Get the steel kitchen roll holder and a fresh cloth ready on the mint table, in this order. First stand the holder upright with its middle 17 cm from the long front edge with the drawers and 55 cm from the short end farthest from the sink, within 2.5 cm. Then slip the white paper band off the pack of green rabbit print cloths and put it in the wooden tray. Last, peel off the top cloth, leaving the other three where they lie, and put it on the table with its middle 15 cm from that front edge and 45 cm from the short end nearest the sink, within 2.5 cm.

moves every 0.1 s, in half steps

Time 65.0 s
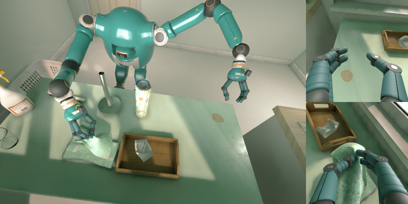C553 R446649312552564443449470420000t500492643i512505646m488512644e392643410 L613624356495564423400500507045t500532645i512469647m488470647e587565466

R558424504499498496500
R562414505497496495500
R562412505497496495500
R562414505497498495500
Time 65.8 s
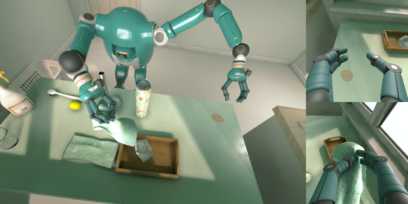C553 R472614314559557442449470419000t500492643i512505646m488512644e409621403 L613624356495564423400500507045t500532645i512469647m488470647e587565466

R565414506495496495500
R566418512497498495500
R572426521497498495500
R580450536498496498500
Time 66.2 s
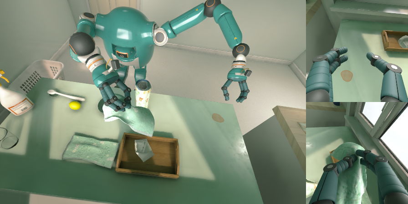C553 R489595317562553442450470419000t500492643i512505646m488512644e420607404 L613624356495564423400500507045t500532645i512469647m488470647e587565466

R583472551500496500500e534482507
R586486563502496502500
R586492567
R586496567500496502500
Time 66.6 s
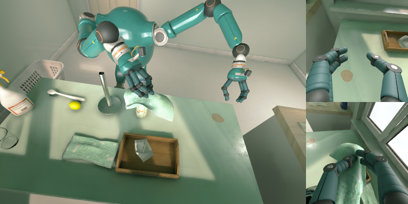C553 R505592329563554444453470417000t500492643i512505646m488512644e428605406 L613624356495564423400500507045t500532645i512469647m488470647e587565466

R584496567501496504500
R584494567503496503500
R584494567502496502500
R584496565502496502500
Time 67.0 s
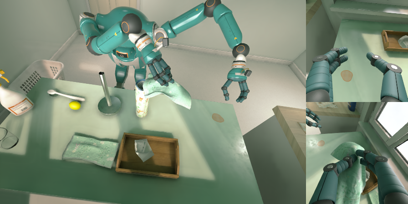C553 R526591346564556447456470415000t500492643i512505646m488512644e438603410 L613624356495564423400500507045t500532645i512469647m488470647e587565466

R586494567501496504500
R584496567501496504500
R582504566502496502500
R566534559503496503500
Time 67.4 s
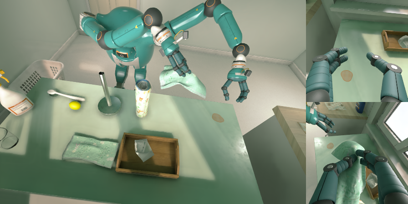C553 R542591358564558449459470414000t500492643i512505646m488512644e450598417 L613624356495564423400500507045t500532645i512469647m488470647e587565466

R548566551
R524590536501498504500
R508602525503498503500e487576487
R501606522503498503500
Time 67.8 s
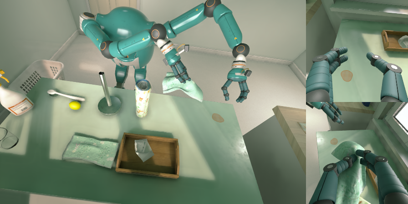C553 R549611368562561451461470413000t500492643i512505646m488512644e452612417 L613624356495564423400500507045t500532645i512469647m488470647e587565466

R499608523503498505500
R501606522
R501606522501500506500
R500604520503500505500
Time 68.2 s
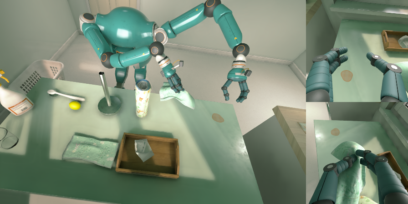C553 R549631372561563452462470413000t500492643i512505646m488512644e449629417 L613624356495564423400500507045t500532645i512469647m488470647e587565466

R502600518503498503500
R501586514503498503500e488548509
R500572508e489536506
R499562504e490532508
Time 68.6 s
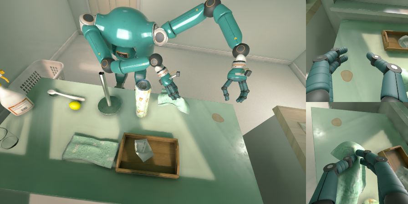C553 R549652376560565453464470412000t500492643i512505646m488512644e447640419 L613624356495564423400500507045t500532645i512469647m488470647e587565466

R498560502e492532510
R500556500e492530510
R500558500e494530510
R500556500e494528510
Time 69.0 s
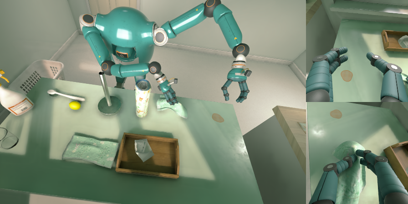C553 R549665376560565453464470412000t500492643i512505646m488512644e445647421 L613624356495564423400500507045t500532645i512469647m488470647e587565466

R500556500e494526511
R500558500e495526513
R500558500e495524513
R498556500e496522511
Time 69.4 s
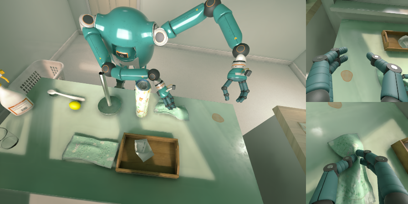C553 R549677376560565453464470412000t500492643i512505646m488512643e444652424 L613624356495564423400500507045t500532645i512469647m488470647e587565466

R500546500
R500528500498500500500
hold
hold
hold
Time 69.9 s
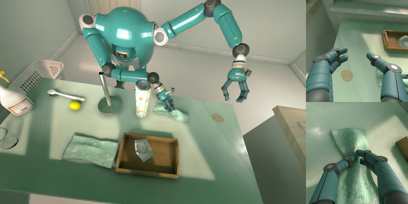C553 R549682376560565453464470412000t500492643i512505646m488512643e444655426 L613624356495564423400500507045t500532645i512469647m488470647e587565466

R501490494
R502482489
R503484485
R502494483
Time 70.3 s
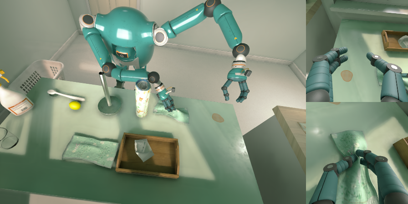C553 R549680374559565453464470412000t500492643i512505646m488512643e444653425 L613624356495564423400500507045t500532645i512469647m488470647e587565466

R501508485
R501516494
R500514498
hold
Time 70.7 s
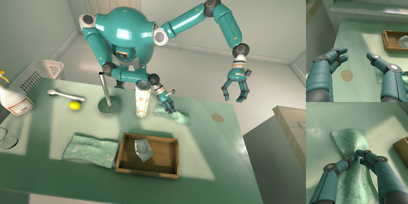C553 R549682372559565453464470412000t500492643i512505646m488512643e445653425 L613624356495564423400500507045t500532645i512469647m488470647e587565466

hold
hold
R500498500t500515492i500486494m500493498
Rt500497499i500505499m500506501
R502496500t500477502i500520501m500521503
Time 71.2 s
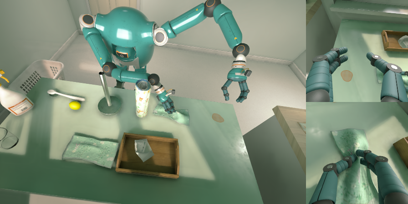C553 R549682372559565453464470412003t500491643i512507645m488514644e445653425 L613624356495564423400500507045t500532645i512469647m488470647e587565466

R502496500t500473502i500527501m500526502
R500496502t500472502i500525502m500522502
R500496500t500485500i500519500m500511500
Rt500493500m500504500
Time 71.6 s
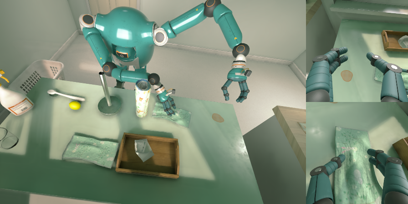C553 R549681372559565453464470412058t500462645i512534647m488538646e445652425 L613624356495564423400500507045t500532645i512469647m488470647e587565466

R500492500
R501472504i500502500
R501450504
R500426508e502470483
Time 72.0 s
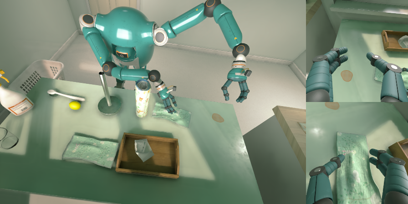C553 R549673373559565453464470412060t500461645i512538647m488538646e445651424 L613624356495564423400500507045t500532645i512469647m488470647e587565466

R500410510e504460479
R501406514e508456482
R501412516e511458485
R503426512
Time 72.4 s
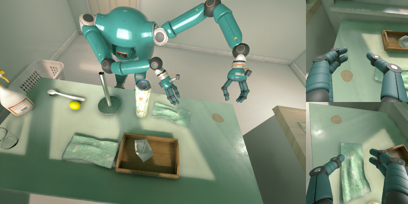C553 R550654376560565453464470412061t500461645i512538647m488538646e446642420 L613624356495564423400500507045t500532645i512469647m488470647e587565466

R502446510
R501470506
hold
hold
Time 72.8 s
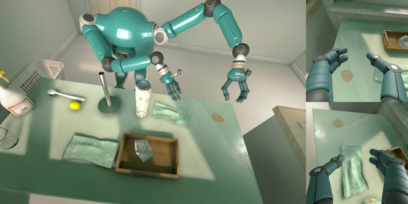C553 R550648377559565453464470412061t500461645i512538647m488538646e448638419 L613624356495564423400500507045t500532645i512469647m488470647e587565466

hold
hold
hold
hold
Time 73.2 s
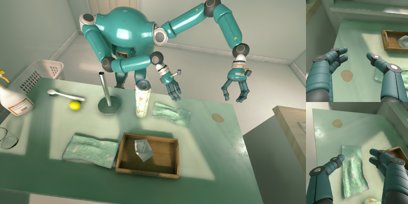C553 R550648377559565453464470412061t500461645i512538647m488538646e448638419 L613624356495564423400500507045t500532645i512469647m488470647e587565466

hold
hold
hold
hold
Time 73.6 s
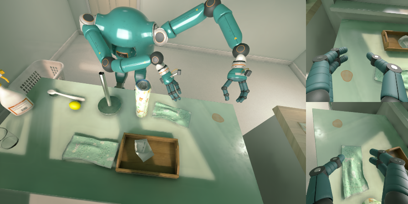C553 R550648377559565453464470412061t500461645i512538647m488538646e448638419 L613624356495564423400500507045t500532645i512469647m488470647e587565466

done
